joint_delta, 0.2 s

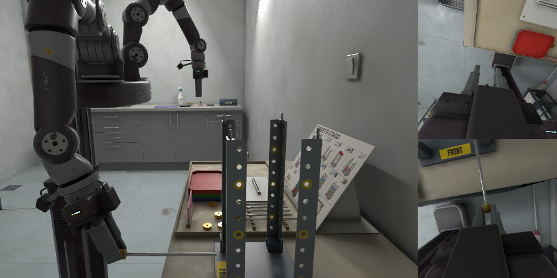R joints 81 72 4 94 -102 -22 23, 206 -577 136, 37 -1 -93, 1 -100 1, 16. L joints 28 6 29 114 0 31 -27, 330 329 387, 0 0 -100, 1 -100 0, 34. Torso joints 933. Base. Camera 386 -1042 444, -1 98 -20, 100 0 -1

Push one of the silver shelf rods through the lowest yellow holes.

R498534486468473497531484 L500500500500500500501500
